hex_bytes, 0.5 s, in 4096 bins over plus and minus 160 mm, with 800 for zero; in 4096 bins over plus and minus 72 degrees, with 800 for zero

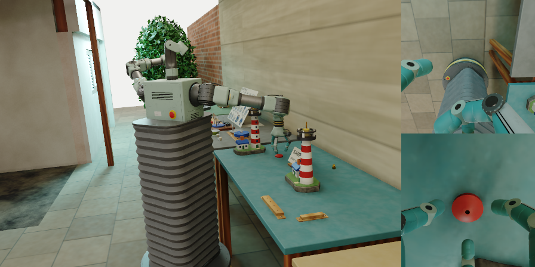R 437 599 1930, 0 100 0, -100 0 3, 64, tips 0 -40 146, 34 20 146, -34 20 146. L -219 256 2384, 0 100 -1, 79 1 61, 77, tips 0 -27 104, 49 -28 147, -49 -28 146. Base. Camera 643, -2 23 97, 100 7 0

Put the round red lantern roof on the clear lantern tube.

8077FF8F98008008008DB80080080080080080080080080080080080080080080076B8007FC819800800800800800800800800800
